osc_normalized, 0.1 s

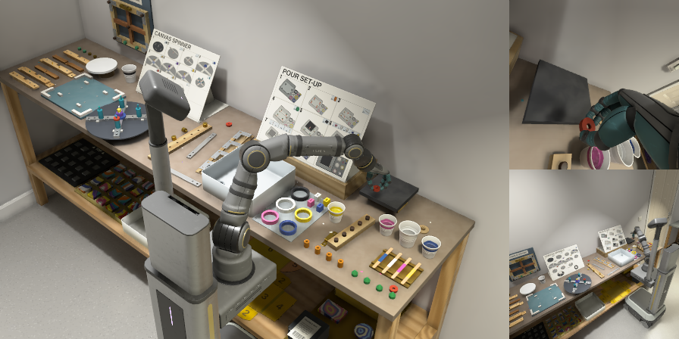R 519 -246 979, 0 0 -100, 77 -64 0, 18, tips 13 24 104, 20 55 105, 5 55 105. Base. Camera -917 -960 2248, 60 52 -61, 66 -75 -1

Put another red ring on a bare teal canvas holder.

[0.002, 0.002, 0.000, 0.000, 0.000, 0.000, 0.93, 0.000, 0.000, 0.000, 0.000, 0.000, 0.000, 0.000, 0.000, 0.000, -0.011, 0.190, 0.000]
